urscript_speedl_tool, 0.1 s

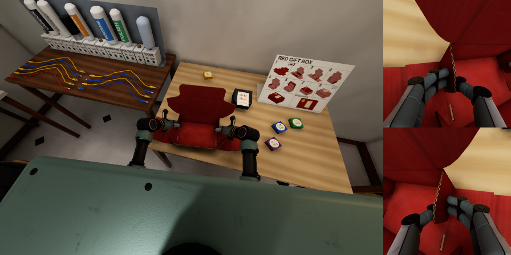R 167 697 353, -35 79 51, 94 32 14, 4, tips 0 -13 146, 12 8 145, -12 8 147. L -90 687 383, 47 76 45, 87 -31 -38, 0, tips 0 11 146, 12 -4 145, -12 -6 147. Base. Camera 738, 0 89 46, 100 0 0

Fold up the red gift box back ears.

speedl(in_tool([-0.014, 0.021, 0.047, 0.02, -0.26, 0.15]), a=5) # right
rq_move(233) # right
set_thumb([0.000, 0.000, 0.000]) # right
set_index([0.000, 0.021, 0.002]) # right
set_middle([0.000, 0.025, -0.003]) # right
speedl(in_tool([0.000, 0.000, 0.000, 0.00, 0.00, 0.00]), a=5) # left
rq_move(254) # left
set_thumb([0.000, 0.000, 0.000]) # left
set_index([0.000, 0.000, 0.000]) # left
set_middle([0.000, 0.000, 0.000]) # left
set_base([0.000, 0.000, 0.00])
